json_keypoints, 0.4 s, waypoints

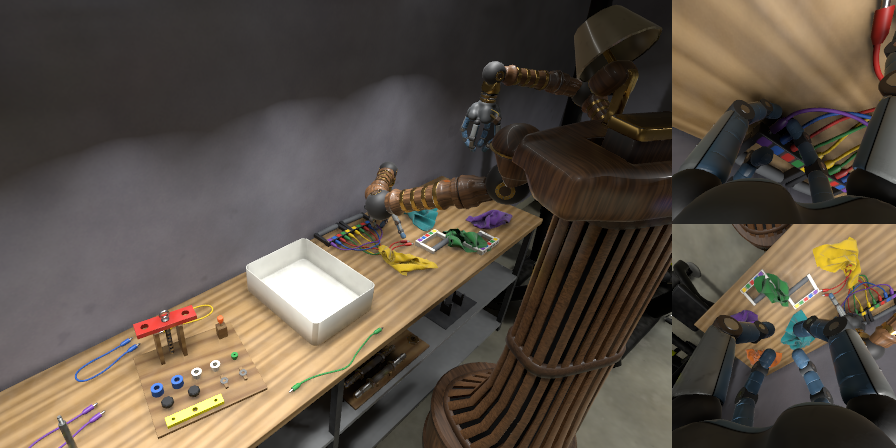R 547 47 486, 0 0 -100, 81 58 0, 44, tips 0 -32 178, 31 0 179, 0 31 178, -32 0 179. L 741 338 20, -2 5 -100, -91 -42 0, 163, tips 0 148 155, 18 1 178, 0 -34 132, -18 1 179. Base. Camera -899 1094 1170, 80 -26 -54, -28 -96 5
{"right": {"points": [546.4, 46.8, 605.9, 520.8, 28.6, 485.8, 572.5, 65.5, 486.0], "thumb": [0.0, -31.7, 178.5], "index": [31.5, -0.1, 178.6], "middle": [0.2, 31.4, 178.5], "ring": [-31.7, -0.1, 178.7]}, "left": {"points": [743.1, 332.0, 139.8, 657.8, 298.9, 19.8, 823.6, 376.5, 20.2], "thumb": [0.0, 148.4, 154.7], "index": [18.0, 0.6, 178.1], "middle": [0.1, -34.2, 132.3], "ring": [-17.9, 1.0, 179.2]}, "base": [0.0, 0.0, 0.000]}

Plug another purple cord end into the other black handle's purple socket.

{"right": {"points": [546.2, 46.9, 606.0, 520.6, 28.6, 485.9, 572.3, 65.6, 486.1], "thumb": [0.0, -31.8, 178.5], "index": [31.3, -0.1, 178.8], "middle": [0.2, 31.5, 178.5], "ring": [-31.8, 0.0, 178.7]}, "left": {"points": [741.7, 331.9, 139.7, 655.9, 299.9, 19.7, 822.7, 375.4, 20.1], "thumb": [0.0, 148.0, 155.0], "index": [17.8, 0.6, 178.1], "middle": [0.1, -34.3, 132.3], "ring": [-16.1, -0.7, 177.9]}}
